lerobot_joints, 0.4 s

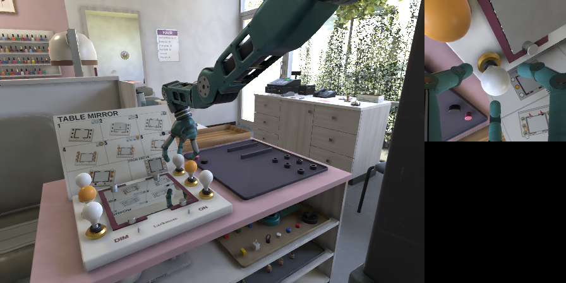R joints -5 50 39 -12 -111 -31, 620 44 97, 22 15 -96, 80 54 27, 73, tips 0 -45 152, 39 22 152, -39 22 153. Torso joints 790. Base. Camera -177 359 427, 82 -48 -30, -51 -86 -2
{"j1.pos": -4.9, "j2.pos": 50.5, "j3.pos": 39.5, "j4.pos": -12.3, "j5.pos": -111.3, "j6.pos": -31.2, "grip.pos": 49, "thumb_x.pos": 0.0, "thumb_y.pos": -44.8, "thumb_z.pos": 152.4, "index_x.pos": 38.6, "index_y.pos": 22.3, "index_z.pos": 152.2, "middle_x.pos": -38.7, "middle_y.pos": 22.3, "middle_z.pos": 152.6, "t1.pos": 789.8, "forward.pos": 0.0, "left.pos": 0.0, "turn_left.pos": 0.0}

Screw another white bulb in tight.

{"j1.pos": -4.4, "j2.pos": 48.5, "j3.pos": 52.0, "j4.pos": -25.5, "j5.pos": -102.3, "j6.pos": -88.3, "grip.pos": 50, "thumb_x.pos": 0.0, "thumb_y.pos": -45.1, "thumb_z.pos": 152.4, "index_x.pos": 38.7, "index_y.pos": 22.4, "index_z.pos": 152.2, "middle_x.pos": -39.5, "middle_y.pos": 22.9, "middle_z.pos": 152.2, "t1.pos": 789.8, "forward.pos": 0.0, "left.pos": 0.0, "turn_left.pos": 0.0}
